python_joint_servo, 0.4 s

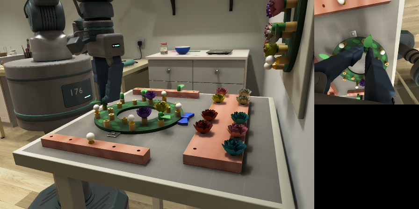R joints 24 40 100 0 41 -99, 548 -228 869, 0 0 -100, -97 26 1, 10. Torso joints 165. Camera 942 -617 1024, -52 80 -31, 84 53 -5
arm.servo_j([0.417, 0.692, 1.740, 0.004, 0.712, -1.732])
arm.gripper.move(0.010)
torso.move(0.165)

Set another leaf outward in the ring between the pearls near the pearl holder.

arm.servo_j([0.431, 0.726, 1.712, 0.004, 0.706, -1.868])
arm.gripper.move(0.007)
